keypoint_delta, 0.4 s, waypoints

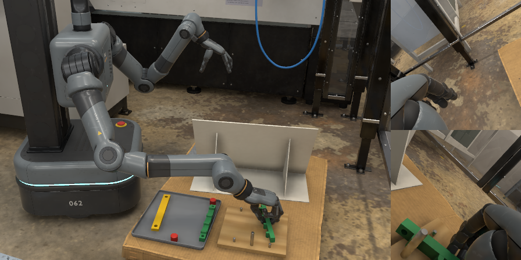R 233 814 1059, 21 98 0, 98 -21 5, 10, tips 17 33 123, 25 59 124, 6 59 124, -13 40 62. L 92 543 1737, 0 100 0, -100 0 -7, 96, tips 17 13 122, 29 -106 123, 6 -107 125, -18 -107 121. Base. Camera 1000, 0 43 90, 100 -1 0

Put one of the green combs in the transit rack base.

R502492500509498500490502499t501512497i499494498m500495498r500500497 L500500499 B500500500
